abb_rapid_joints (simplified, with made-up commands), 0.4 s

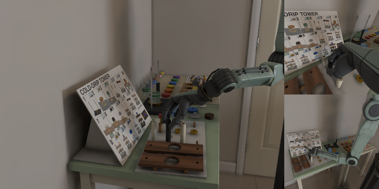R joints -12 0 94 -44 -70 115, 606 -34 93, 56 5 -83, 9 -100 0, 20, tips 20 37 149, 31 77 150, 8 76 150, -13 48 80. Torso joints 781. Base. Camera 1053 879 529, -33 -89 -30, -94 35 -1
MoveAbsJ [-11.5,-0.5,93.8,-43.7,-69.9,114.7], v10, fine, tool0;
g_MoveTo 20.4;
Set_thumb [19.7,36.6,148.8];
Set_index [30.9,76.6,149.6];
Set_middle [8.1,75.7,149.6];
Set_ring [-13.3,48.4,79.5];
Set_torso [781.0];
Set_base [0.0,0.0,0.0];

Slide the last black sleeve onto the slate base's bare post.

g_MoveTo 11.2;
Set_thumb [19.7,44.2,146.9];
Set_index [30.0,71.9,148.7];
Set_middle [8.1,71.6,148.7];
Set_ring [-13.4,49.1,78.8];
Set_base [-0.1,0.0,0.0];
